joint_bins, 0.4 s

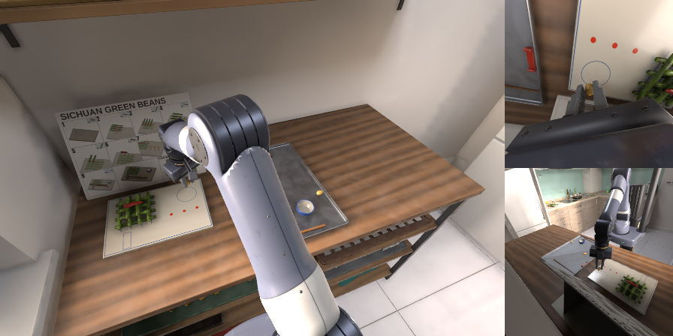R joints -18 48 68 -2 55 -13, 612 171 73, 16 2 -99, -52 85 -7, 17. Torso joints 505. Base. Camera 20 130 674, 68 -22 -70, -30 -95 0

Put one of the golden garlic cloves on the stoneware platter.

110 121 140 113 128 210 28 128 128 128 128
